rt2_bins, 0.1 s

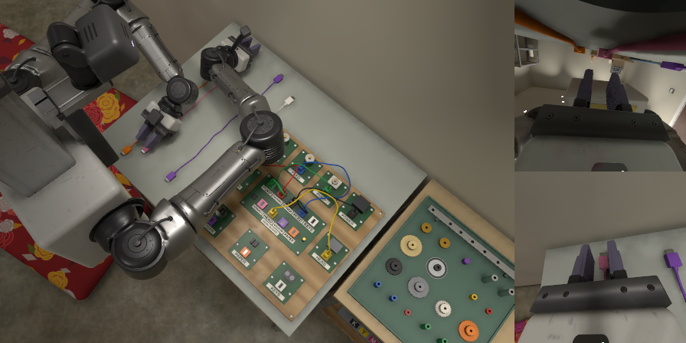R 644 123 51, 90 9 -42, 10 -100 0, 25. L 215 80 50, -90 -9 -42, 10 -99 0, 25. Base. Camera 106 -503 1185, 24 25 -94, 75 -66 1

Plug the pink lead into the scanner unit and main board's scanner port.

0 128 128 123 128 128 128 188 128 128 123 128 128 128 188 128 128 128
